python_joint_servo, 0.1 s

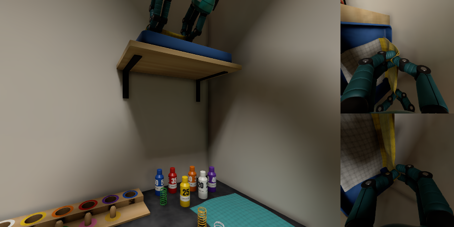R joints 129 38 -49 41 77 -78 6, 728 -63 551, 67 36 -65, 58 30 76, 0, tips 0 -5 142, 12 5 144, -12 6 144. L joints 149 27 -94 43 -99 93 69, 662 55 550, 67 35 -65, 58 31 76, 0, tips 0 -2 140, 12 -11 145, -12 -9 145. Torso joints 431. Base. Head 0 0. Camera 193 0 279, 100 0 0, 0 -100 0
right.servo_j([2.260, 0.662, -0.864, 0.716, 1.350, -1.362, 0.099])
right.gripper.move(0.000)
right.move_thumb(0.000, -0.005, 0.142)
right.move_index(0.012, 0.005, 0.144)
right.move_middle(-0.012, 0.006, 0.144)
left.servo_j([2.608, 0.463, -1.634, 0.753, -1.726, 1.631, 1.202])
left.gripper.move(0.000)
left.move_thumb(0.000, -0.002, 0.140)
left.move_index(0.012, -0.011, 0.145)
left.move_middle(-0.012, -0.009, 0.145)
torso.move(0.431)
base.move(0.000, 0.000, 0.000)
head.move(-0.001, 0.001)

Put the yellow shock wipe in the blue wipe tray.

right.servo_j([2.257, 0.676, -0.865, 0.744, 1.355, -1.399, 0.111])
right.move_thumb(0.000, 0.018, 0.127)
right.move_index(0.012, -0.013, 0.134)
right.move_middle(-0.012, -0.013, 0.134)
left.servo_j([2.610, 0.464, -1.624, 0.764, -1.707, 1.653, 1.209])
left.move_thumb(0.000, -0.019, 0.128)
left.move_index(0.012, 0.008, 0.135)
left.move_middle(-0.012, 0.009, 0.135)
